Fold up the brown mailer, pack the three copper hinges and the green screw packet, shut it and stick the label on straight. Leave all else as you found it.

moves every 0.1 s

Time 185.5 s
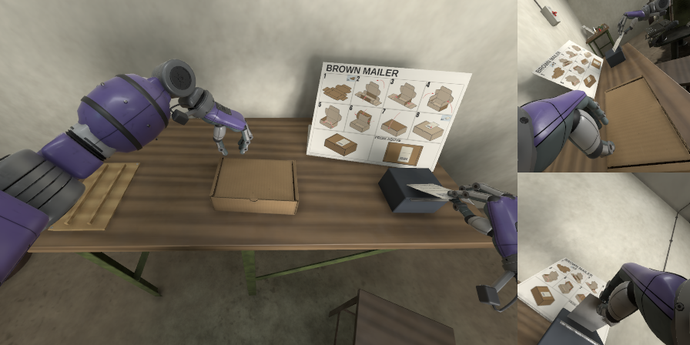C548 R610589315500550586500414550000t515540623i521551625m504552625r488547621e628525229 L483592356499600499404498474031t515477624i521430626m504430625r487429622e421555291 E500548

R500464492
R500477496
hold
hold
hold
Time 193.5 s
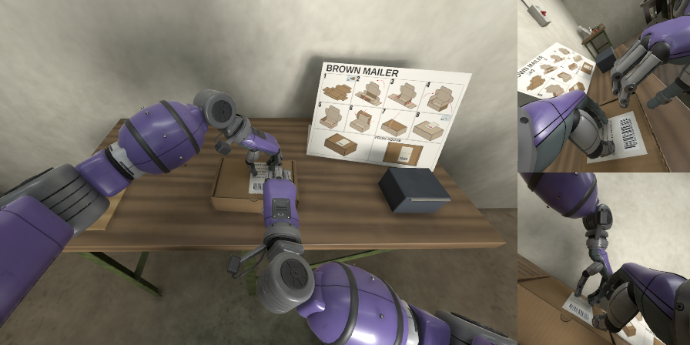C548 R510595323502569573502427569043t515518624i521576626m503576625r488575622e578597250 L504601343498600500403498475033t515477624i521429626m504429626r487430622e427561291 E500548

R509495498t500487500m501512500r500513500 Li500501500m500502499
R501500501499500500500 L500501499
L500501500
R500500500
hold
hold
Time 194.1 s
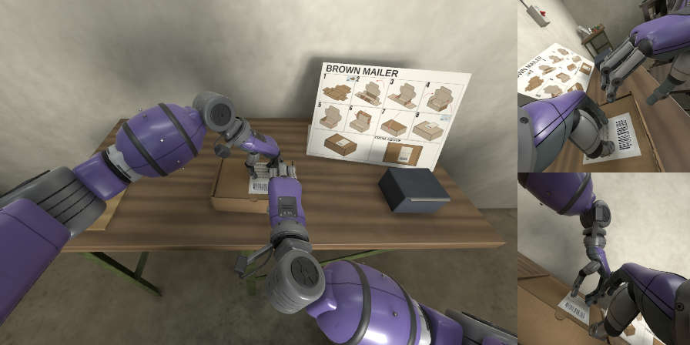C548 R511595323501570572501428570062t515508624i521585625m504585625r488586622e581595250 L504601342498600500403498475031t515477624i521430625m504430626r487430622e426562290 E500548

R514496501497498499500 L500506501
R529493503494495499500 L500511501499500499500
R540493507492493499500e550468500 L500512500
R544495512491492499500e555457501 L500509500
R546496515490491499500
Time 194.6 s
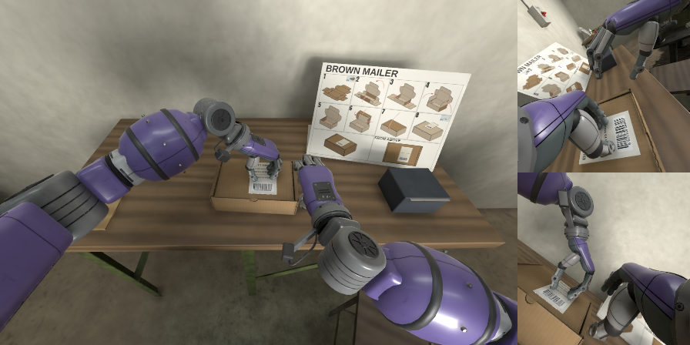C548 R528592327496578562492438578062t515508624i521585625m504585625r488586622e599583250 L504605343500600500403500475030t515477624i521431625m504432625r487430622e427564290 E500548

R546497516489491499500 L499505500
R548497516489491498500 L499498500m500498501
R548497516489491499500 L498491497m500497501
R548497516489491499500 L498490481
R544497515490492499500 L498496467m500500499
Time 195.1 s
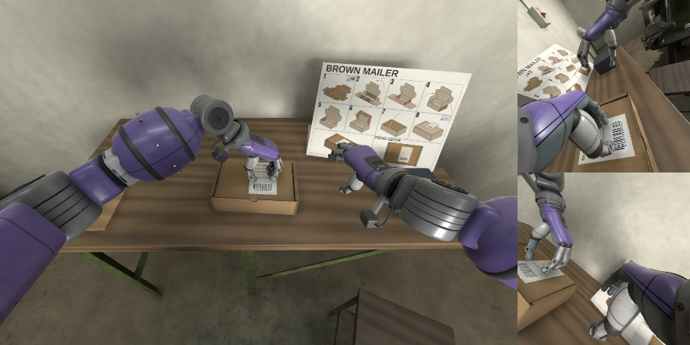C548 R552591334489589545477454586062t515508624i521585625m504585625r488586622e620554245 L503602337499600499403499475032t515477624i521430625m504429626r487430622e424563289 E500548

R529497509494495500500 L498506473m500501500
R510499503 L499510491
R501501501499500500500 L500512499e499501499
L501509501
L499507500
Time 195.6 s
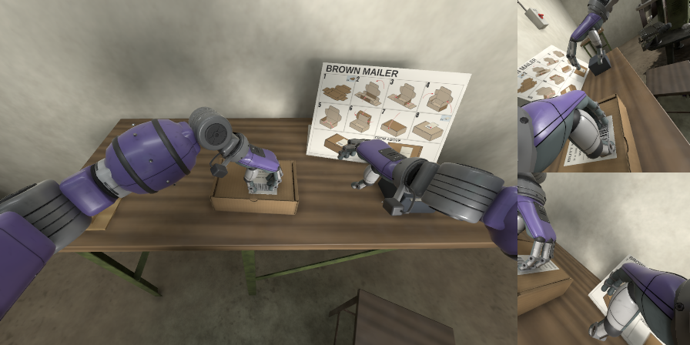C548 R557591336488591541474458587062t515508624i521585625m504585625r488586622e623547243 L504605333500600500403500475030t515477624i521431625m504432625r487430622e421565286 E500548

L499505500m500498501
L499496500
R500500500 L496485500500499501500t500503500i500496500m500494501r500497500
L480475500501495499500t500508500i500491500m500489500r500491500
L461472499502492497500t500513500i500486500m500487500r500487500
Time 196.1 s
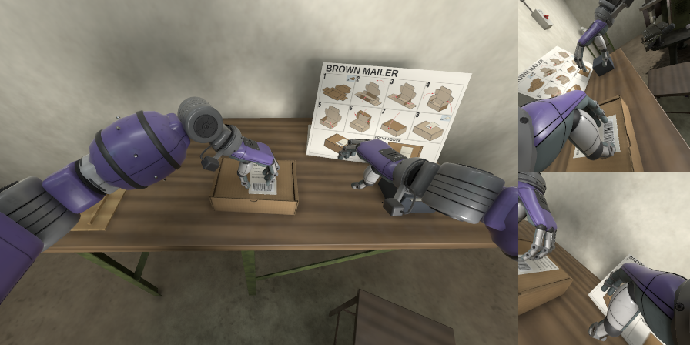C548 R557591336488591541474458587062t515508624i521585625m504585625r488586622e623547243 L498598333500600500404500470043t515482624i521424625m504423625r487423622e417563286 E500548

L451475498502490495500t500512500i500488500m500489500r500488500
L449479498502490495500
L448485498501490496500
L446490499502489496500
L446494499502489495500
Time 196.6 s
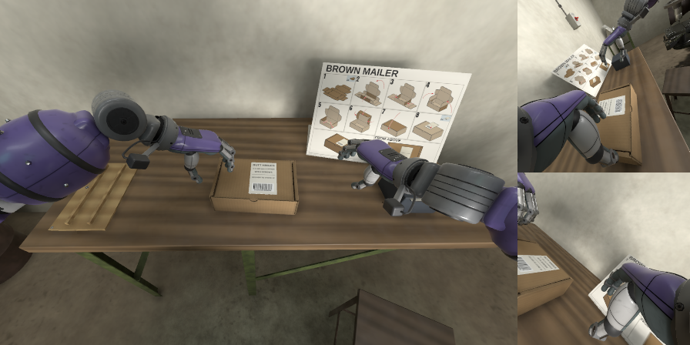C548 R557591336488591541474457587062t515508624i521585625m504585625r488586622e623547243 L471589332508599506412510453062t515491624i521414625m504414626r487414622e396558270 E500548

L444495499502490495500
L444495498502490496500e470479461
L448496498502490496500
L467497499
L489499500500498499500
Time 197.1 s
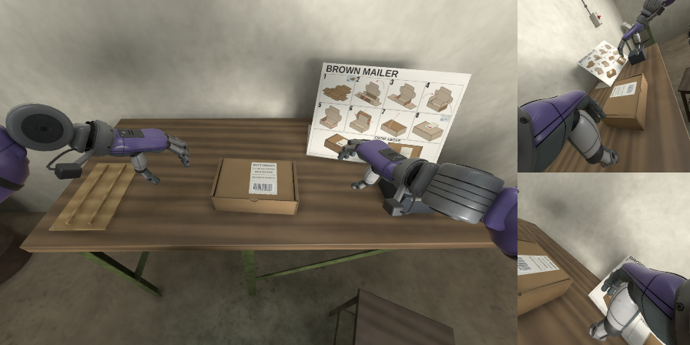C548 R557591336488591541474457587062t515508624i521585625m504585625r488586622e623547243 L448587331514598510421518441062t515491624i521414625m504414626r487414622e383549252 E500548

hold
hold
L500501500
hold
hold
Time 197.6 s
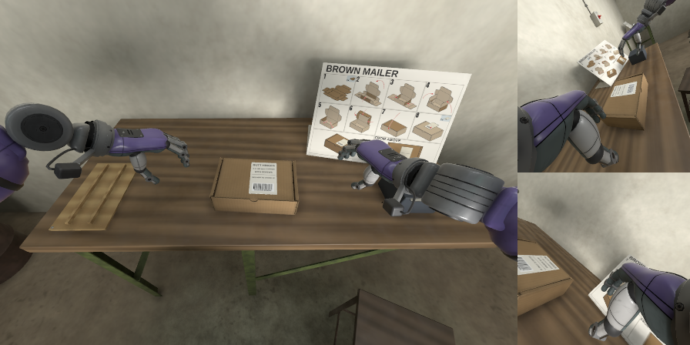C548 R557591336488591541474458587062t515508624i521585625m504585625r488586622e623547243 L448587332514598510421517441062t515491624i521414625m504414626r487414622e382549251 E500548

hold
hold
hold
hold
hold
